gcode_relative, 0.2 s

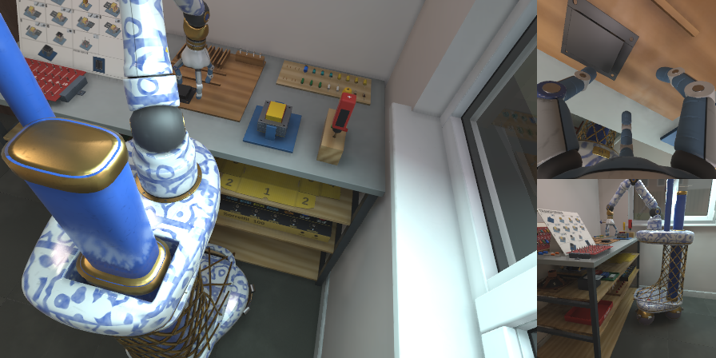R 487 98 935, 0 9 -100, 2 -100 -9, 93, tips 0 -55 147, 47 27 146, -47 27 146. Base. Camera -395 -291 1628, 62 6 -78, 22 -97 10

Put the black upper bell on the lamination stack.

G91 G1 X9.8 Y47.5 Z-7.5 A-2.6 B0.4 C-0.1 S92.9
